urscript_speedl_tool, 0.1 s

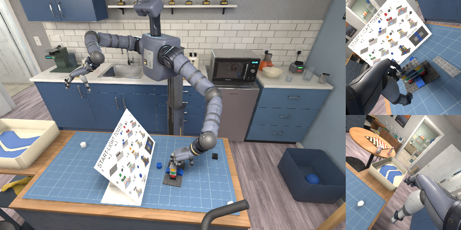R -550 445 909, -21 98 -3, -97 -22 -11, 96, tips 15 -12 123, 21 106 124, 4 106 125, -13 107 122, -28 104 102. L 39 699 570, -4 100 -1, 97 4 -22, 45, tips 15 -5 121, 15 -87 120, 6 -44 74, -10 -40 66, -21 -39 60. Base. Camera 819, 0 57 82, 100 1 0

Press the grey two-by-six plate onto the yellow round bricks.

speedl(in_tool([0.000, 0.000, 0.000, 0.00, 0.00, 0.00]), a=5) # right
rq_move(0) # right
set_thumb([0.000, 0.000, 0.000]) # right
set_index([0.000, 0.000, 0.000]) # right
set_middle([0.000, 0.000, 0.000]) # right
set_ring([0.000, 0.000, 0.000]) # right
set_little([0.000, 0.000, 0.000]) # right
speedl(in_tool([0.000, 0.000, 0.000, 0.00, 0.00, 0.00]), a=5) # left
rq_move(133) # left
set_thumb([0.000, 0.000, 0.000]) # left
set_index([0.000, 0.000, 0.000]) # left
set_middle([0.000, 0.000, 0.000]) # left
set_ring([0.000, 0.000, 0.000]) # left
set_little([0.000, 0.000, 0.000]) # left
set_base([0.000, 0.000, 0.00])
